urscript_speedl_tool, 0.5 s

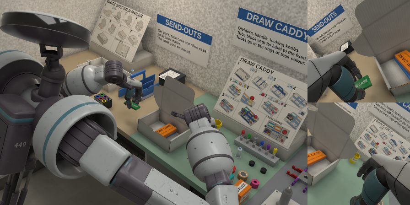R 270 967 1159, 4 100 6, 59 -7 81, 64, tips 21 16 153, 30 100 155, 5 100 155. L -33 997 1460, 2 100 3, -60 3 -80, 29, tips 21 -31 153, 29 -80 155, 6 -82 154. Base. Camera 1963, 4 56 83, 100 -7 0

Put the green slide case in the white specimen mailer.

speedl(in_tool([0.000, 0.000, 0.000, 0.00, 0.00, 0.00]), a=5) # right
rq_move(119) # right
set_thumb([0.000, 0.000, 0.000]) # right
set_index([0.000, 0.000, 0.000]) # right
set_middle([0.000, 0.000, 0.000]) # right
speedl(in_tool([0.272, 0.030, -0.025, 0.01, 0.02, 0.23]), a=5) # left
rq_move(224) # left
set_thumb([0.000, 0.000, 0.000]) # left
set_index([0.000, 0.000, 0.000]) # left
set_middle([0.000, 0.000, 0.000]) # left
set_base([0.000, 0.000, 0.000])
